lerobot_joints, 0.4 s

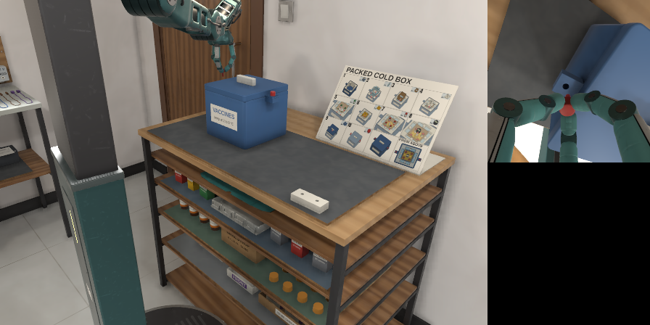R joints -40 66 40 30 -86 125, 522 433 1107, 1 -7 -100, 14 -99 7, 10, tips 0 -14 150, 10 6 151, -13 7 151. Torso joints 775. Base. Camera -265 -881 1438, 50 75 -44, 83 -56 0
{"j1.pos": -40.1, "j2.pos": 66.1, "j3.pos": 40.0, "j4.pos": 30.0, "j5.pos": -85.7, "j6.pos": 125.1, "grip.pos": 7, "thumb_x.pos": 0.0, "thumb_y.pos": -13.9, "thumb_z.pos": 150.3, "index_x.pos": 9.8, "index_y.pos": 5.7, "index_z.pos": 150.7, "middle_x.pos": -12.7, "middle_y.pos": 7.3, "middle_z.pos": 151.2, "t1.pos": 774.9, "forward.pos": 0.0, "left.pos": 0.0, "turn_left.pos": 0.0}

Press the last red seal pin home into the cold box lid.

{"j1.pos": -40.1, "j2.pos": 66.2, "j3.pos": 39.5, "j4.pos": 30.1, "j5.pos": -85.1, "j6.pos": 124.8, "grip.pos": 22, "thumb_x.pos": 0.0, "thumb_y.pos": 14.7, "thumb_z.pos": 131.5, "index_x.pos": -27.2, "index_y.pos": -9.3, "index_z.pos": 119.7, "middle_x.pos": 26.7, "middle_y.pos": -12.6, "middle_z.pos": 114.2, "t1.pos": 774.9, "forward.pos": -0.1, "left.pos": 0.0, "turn_left.pos": 0.0}
